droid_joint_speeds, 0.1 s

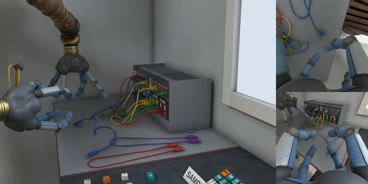R joints 74 76 -141 142 -62 -26 -118, 456 -18 980, 54 82 -18, 52 -49 -69, 55, tips 0 -37 179, 37 0 178, 0 37 179, -37 0 179. L joints -54 96 113 144 -74 -71 -21, 408 308 919, 0 0 -100, -33 -94 0, 24, tips 0 22 163, 145 0 159, 0 -22 163, -144 0 160. Torso joints 336. Base. Camera 728 -830 1209, -5 97 -23, 100 5 -3

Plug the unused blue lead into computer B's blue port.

[0.01, 0.00, -0.01, 0.01, -0.01, 0.00, 0.00, 0.72, 0.000, 0.000, 0.000, 0.000, 0.000, 0.000, 0.000, 0.000, 0.000, 0.000, 0.000, 0.000, 0.03, -0.13, 0.18, -0.06, 0.22, 0.02, -0.03, 0.87, 0.000, 0.000, 0.000, 0.000, 0.000, 0.000, 0.000, 0.000, 0.000, 0.000, 0.000, 0.000, 0.000, 0.000, 0.000, 0.00]
